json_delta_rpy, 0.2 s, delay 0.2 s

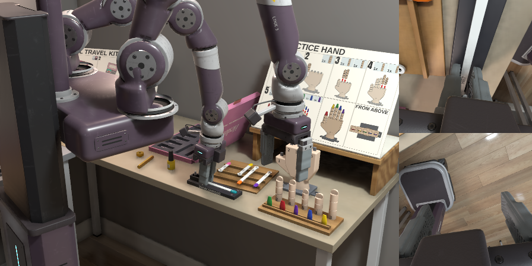R 284 -385 1012, 0 0 -100, 0 -100 0, 94. L 366 -2 806, -3 14 -99, -97 -26 0, 16. Base. Camera -478 -1083 1494, 56 74 -37, 80 -61 -1

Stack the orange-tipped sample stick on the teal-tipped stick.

{"left": {"position": {"x": 0.9, "y": -0.7, "z": 20.0}, "rotation": {"roll": 0.0, "pitch": 0.0, "yaw": -0.5}}}
